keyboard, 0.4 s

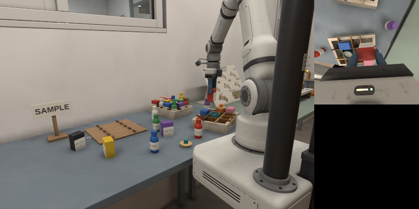R 290 209 1059, 0 100 0, 56 0 83, 47. Base. Camera 368, -1 25 97, 100 3 0

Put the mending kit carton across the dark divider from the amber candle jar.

> d1 f3 w1 x10
